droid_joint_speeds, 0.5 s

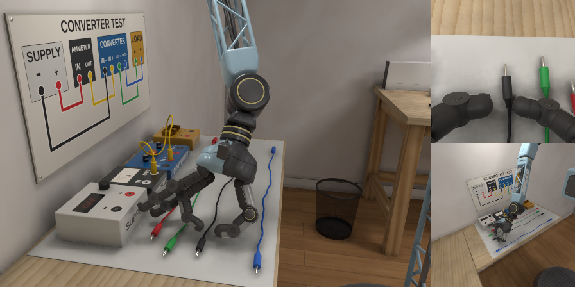R joints 2 85 29 114 -18 -28 16, 490 388 23, 13 60 -79, 99 -6 12, 20, tips 0 -23 158, 30 125 157, 0 20 160, -30 122 159. Torso joints 842. Camera 333 932 408, 24 -91 -35, -97 -26 0

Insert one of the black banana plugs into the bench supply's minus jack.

[0.03, 0.03, 0.03, -0.08, -0.11, 0.14, -0.02, 0.87, 0.000, 0.000, 0.000, 0.000, 0.000, 0.000, 0.000, 0.000, 0.000, 0.000, 0.000, 0.000, 0.000]
